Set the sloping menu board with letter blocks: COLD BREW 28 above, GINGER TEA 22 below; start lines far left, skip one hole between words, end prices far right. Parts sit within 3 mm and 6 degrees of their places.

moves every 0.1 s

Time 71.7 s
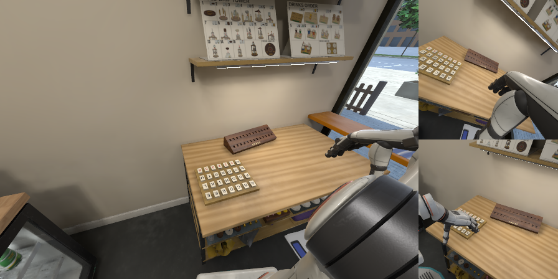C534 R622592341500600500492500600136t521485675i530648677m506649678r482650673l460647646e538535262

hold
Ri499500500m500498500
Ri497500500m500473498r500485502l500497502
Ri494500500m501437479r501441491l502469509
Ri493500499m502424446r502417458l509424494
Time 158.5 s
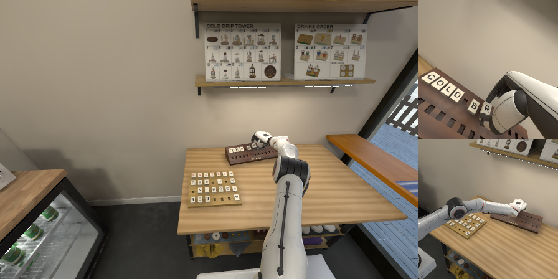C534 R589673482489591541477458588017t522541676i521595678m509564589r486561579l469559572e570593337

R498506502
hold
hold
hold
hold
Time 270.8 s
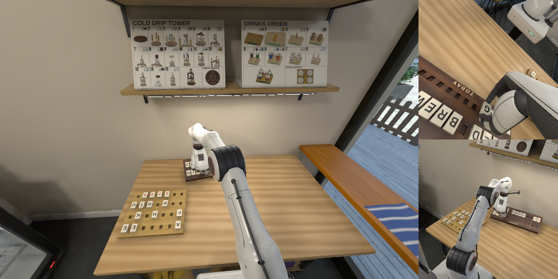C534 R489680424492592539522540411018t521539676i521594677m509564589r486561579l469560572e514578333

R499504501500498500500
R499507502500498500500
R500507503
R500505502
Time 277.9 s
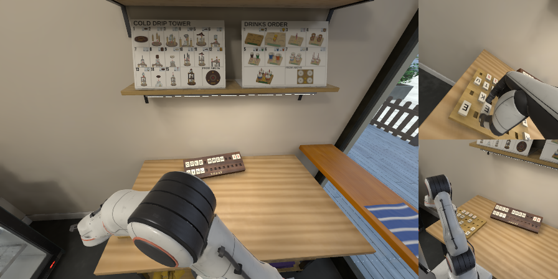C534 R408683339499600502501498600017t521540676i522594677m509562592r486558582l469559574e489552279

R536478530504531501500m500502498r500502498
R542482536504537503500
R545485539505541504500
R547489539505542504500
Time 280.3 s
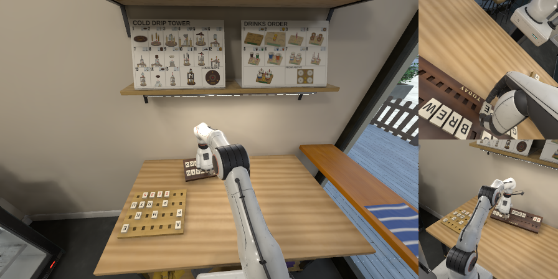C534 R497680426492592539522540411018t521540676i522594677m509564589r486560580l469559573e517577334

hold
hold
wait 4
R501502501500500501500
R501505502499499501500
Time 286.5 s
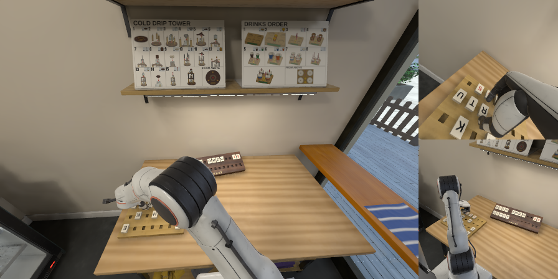C534 R414688369500600501492499600024t521535676i522599678m509562605r486557593l469555584e489556293

R501510499t500499500i500501500m500500501r500499500l501500500
R501510499t500503500i500497500m500501500r500500499l501500500
R501507499t499497501i499501501m500500502r500500502l501500502
R501503499t500501500i500498500r500501500l500500501
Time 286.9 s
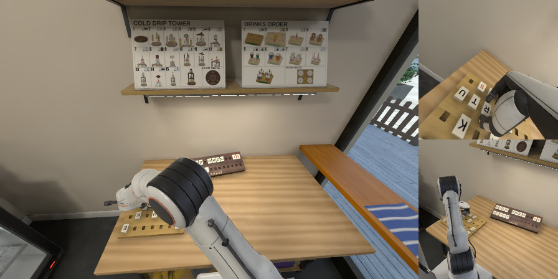C534 R414692369500600501492499600022t521536676i522598678m509562605r486557593l470556584e487558294

Rt500498500i499501500r500500501
Rt500497501
hold
Rt501500501i500499500
Rt500506500i500493500
Rt500502500i500495500
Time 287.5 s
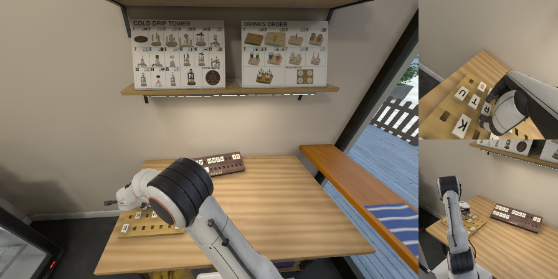C534 R414691369500600500492500600019t521537677i521595678m509561605r486557594l469555585e487558294

R502502500501500500500t501505499i501496499m500500499r500500499l501500499
Rt501510498i501492498m500500496r500500496l501501496
Rt501514497i501490497m500500495
Ri501491498m500500495r500500496l501501496
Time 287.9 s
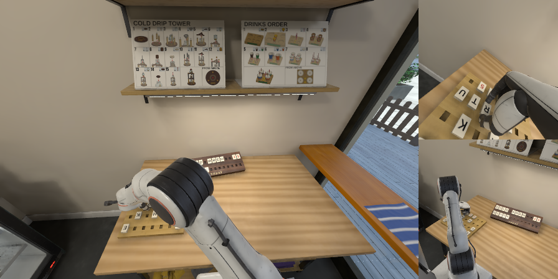C534 R414691369500600501492499600018t521538676i522593677m509562602r486557590l470556581e487558294

R501500500i501491498m500500495r500500496l501501497
R501498500m500500496r500500496l501501497
R501493500i501490498m500500496r500501496l500501497
R502487500501501500500m500500496r500501496l500501497
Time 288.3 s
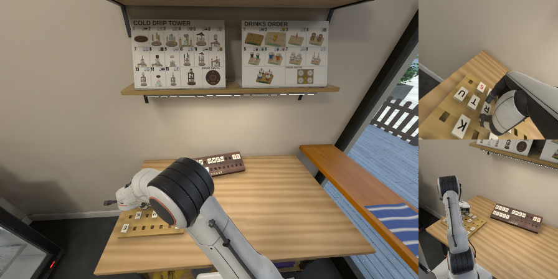C534 R414690369500600501492499600017t521539676i522594678m509562595r486558585l470558577e488558294

R507479502501505500500m500500496r500501496l500501497
R513474506501511501500m500500496r500501496l500501497
R524474513503521501500
R534479518504530501500m500502498r499502498l500501498
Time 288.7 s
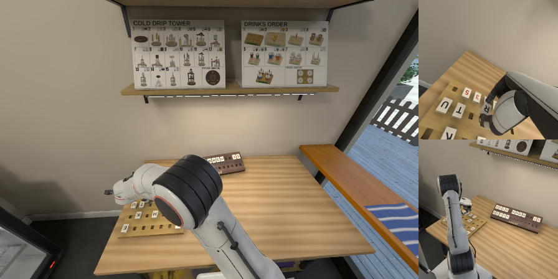C534 R421680373499600505516496599017t521540676i522594678m509562591r486559581l469559573e491554292

R540484522504537503500
R544487524505541504500
R546490524504541504500m500501499r500502499
R546491525504542504500
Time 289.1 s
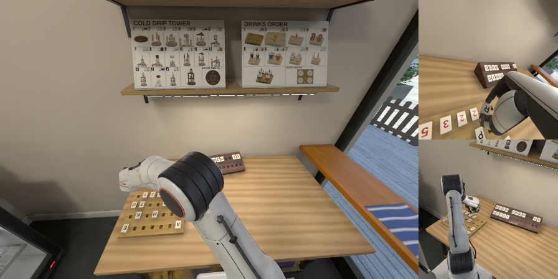C534 R440674384496599512570494571018t521540676i522594678m509564589r486561580l469560572e492555295

R546493526504542505500
R546495525504541506500
R547495525503541508500
R546496526503541509500
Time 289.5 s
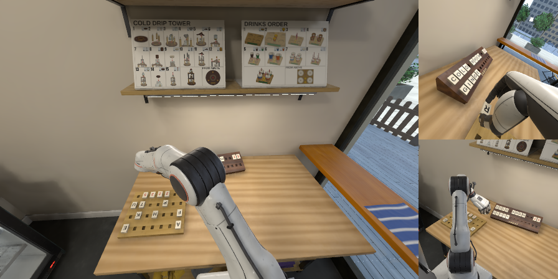C534 R460672396495598521599502516018t521540676i522594678m509564589r486561579l469560572e494560305

R547497526503542509500
R547498526503541510500
R546498526503540512500
R546499526503539513500
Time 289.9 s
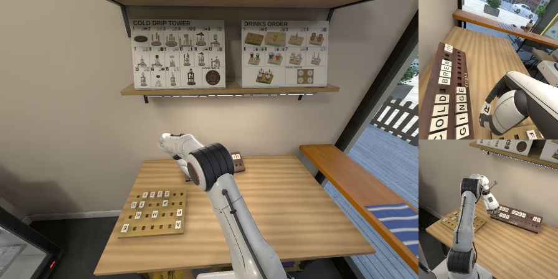C534 R479671408494596529588519456018t521540676i522594678m509564589r486561579l469560572e501565317

R546500526503539514500
R546502526502538515500
R543504526502536515500
R540507525502532515500
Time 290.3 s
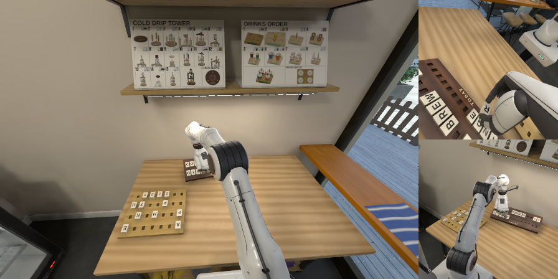C534 R498673420493593536544535417018t521540676i522594678m509564589r486561579l469560572e513570327

R530512522502524512500
R519516519502516508500
R509515512502508505500
R503511506
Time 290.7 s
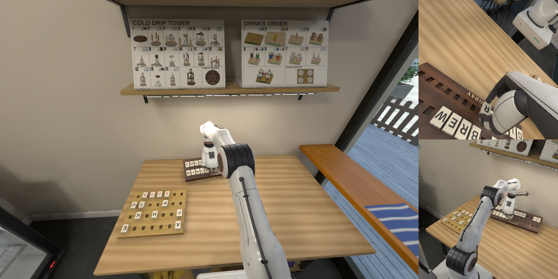C534 R505679427491592539521540411018t521540676i522594678m509564589r486561579l469560572e521576334

R499505501501499500500
hold
hold
hold
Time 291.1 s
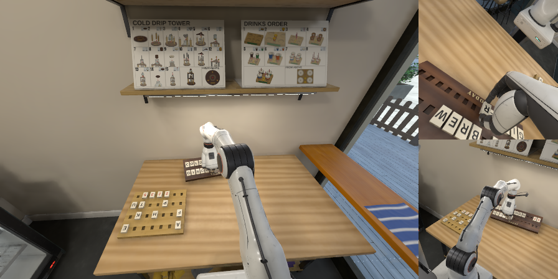C534 R504680428491592539522540411018t521540676i522594678m509564589r486561579l469560572e521577335

hold
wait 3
R500501501
R500504502500499500500
R500507503
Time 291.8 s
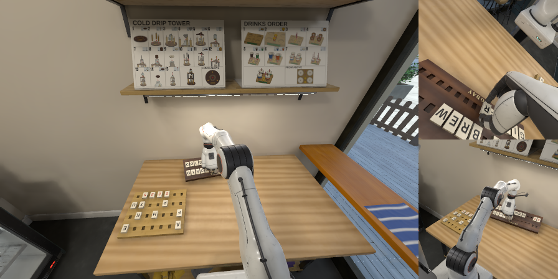C534 R504682428491592539522540411018t521540676i522594678m509564589r486561579l469560572e520578335

R500507503
R500506502
R500503501
hold
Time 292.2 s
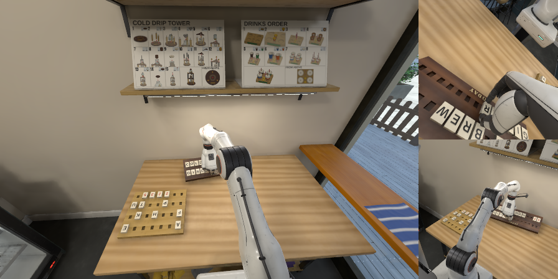C534 R504684430491592539523540411018t521540676i522594678m509564589r486561579l469560572e520580337

hold
R501499499
hold
Rt501508498i501492498
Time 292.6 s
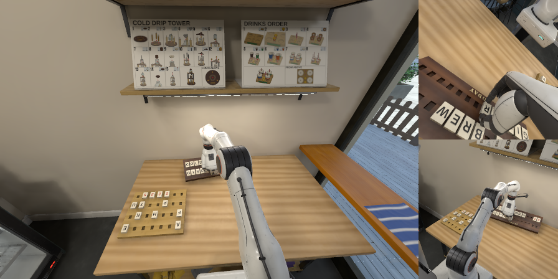C534 R504685430491592539523540411018t521540676i522594678m509564589r486561579l469560572e520580337

Rt500503499i500497499
Rt500499500i500501500
Rt500499500i500501500
Rt500498500i500502500
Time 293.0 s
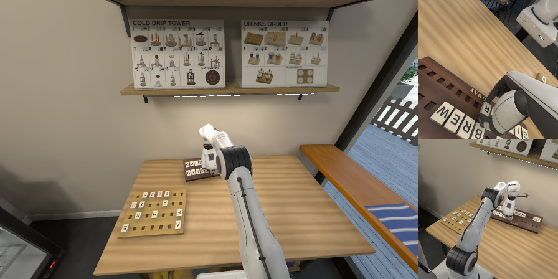C534 R504685430491592539523540411021t521538676i521596678m509564589r486561579l469560572e520580337

Rt500498500i500502500
Rt500497500i500503500
Rt500497500
hold
hold
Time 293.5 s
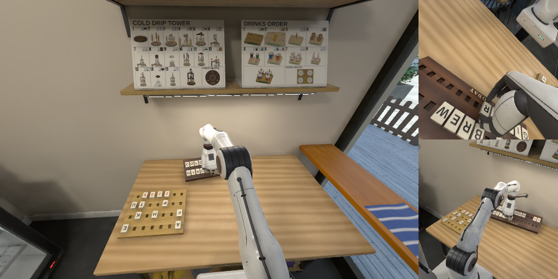C534 R504685430491592539523540411024t521536676i521599678m509564589r486561579l469560572e520580337

hold
R501494497t500497500
R501488494
R497480488500496498500
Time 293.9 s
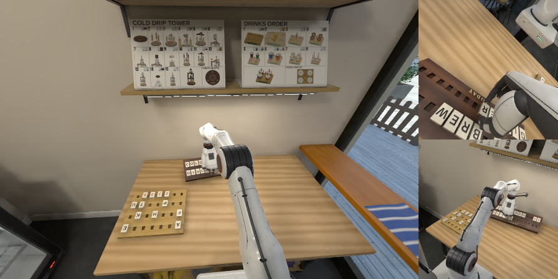C534 R504681428490591539523540412027t521533676i521599678m509564589r486561579l469560572e520578335

R490476482499490495500m500499503r501499502l500499502
R476477477498481491500m500498509r501496505l500498505
R464482472498472487500t501500501i500501500m500497511r500497509l501496506
R454487470498465484500m499499510r499500506l501498507
